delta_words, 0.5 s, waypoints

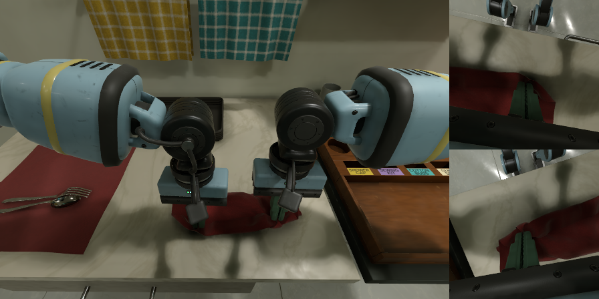R 106 363 183, 0 98 -17, -100 1 5, 2. L -52 373 173, -1 98 -18, -100 0 5, 2. Base. Head 0 45. Camera 1202, 0 71 71, 100 0 0

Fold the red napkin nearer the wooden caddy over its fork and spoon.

R down 2 near 3 tipaway 0 close 2 L down 2 near 4 tipaway 0 close 2 B500500500
